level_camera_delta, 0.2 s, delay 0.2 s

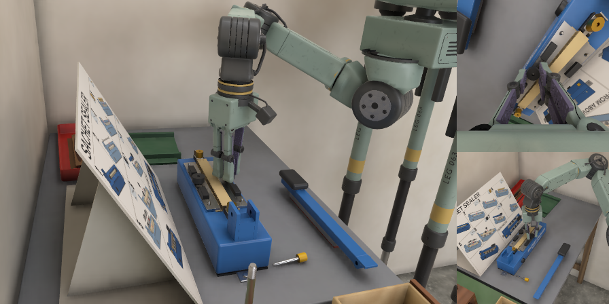R 26 346 723, 0 100 0, -62 0 -78, 22. Base. Camera 1201, 3 40 92, 100 -7 0

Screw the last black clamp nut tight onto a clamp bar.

R499499500500611500494 B500500500
